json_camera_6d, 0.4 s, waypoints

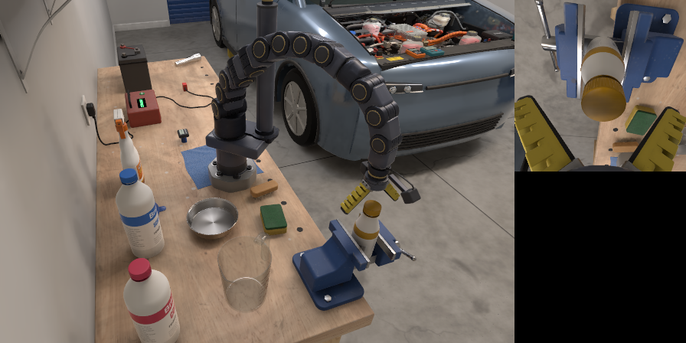R 257 77 801, 1 79 61, -94 21 -27, 88. Camera 765, 1 -79 -62
{"arm": {"position": [0.257, 0.077, 0.801], "rotation": [0.338, 0.570, -0.749, -0.941, 0.210, -0.266], "gripper": 0.088}}

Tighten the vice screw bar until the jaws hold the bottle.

{"arm": {"position": [0.285, 0.043, 0.846], "rotation": [0.327, 0.579, -0.747, -0.945, 0.199, -0.260], "gripper": 0.088}}
